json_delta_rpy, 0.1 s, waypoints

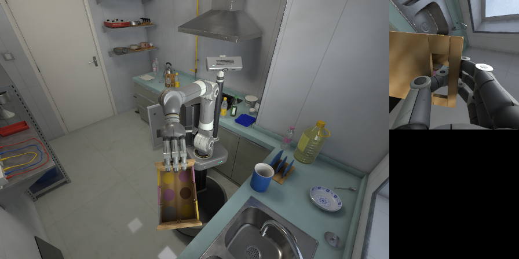R 485 -343 1322, 73 -19 -65, 63 -16 76, 0, tips 0 -10 174, 30 -4 175, 0 7 179, -30 -6 174. Base. Camera 959 -484 1859, -74 33 -59, 40 92 2

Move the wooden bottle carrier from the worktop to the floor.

{"arm": {"position": {"x": -0.7, "y": 0.3, "z": 0.2}, "rotation": {"roll": 0.5, "pitch": -0.1, "yaw": 0.0}, "thumb": {"thumb_x": 0.0, "thumb_y": 21.9, "thumb_z": -12.9}, "index": {"index_x": 0.0, "index_y": -2.2, "index_z": -0.5}, "middle": {"middle_x": 0.0, "middle_y": -16.9, "middle_z": -7.5}, "ring": {"ring_x": 0.0, "ring_y": -2.1, "ring_z": -0.9}}, "base": {"forward": -0.1, "left": 0.0, "turn_left": 0.1}}
